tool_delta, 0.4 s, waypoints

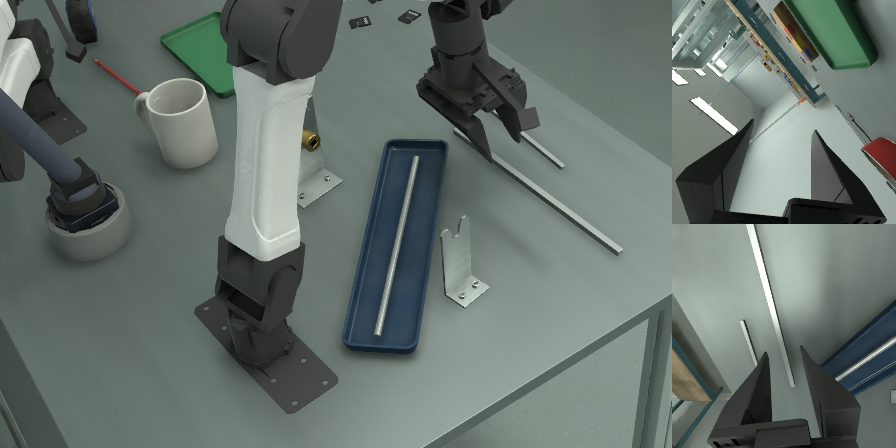R 104 831 989, 13 99 10, -83 16 -54, 41. L -393 749 1348, 87 10 49, -44 60 67, 75. Camera 886, -8 69 72, 99 12 0

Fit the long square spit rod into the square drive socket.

R493490546482502499479 L500500500
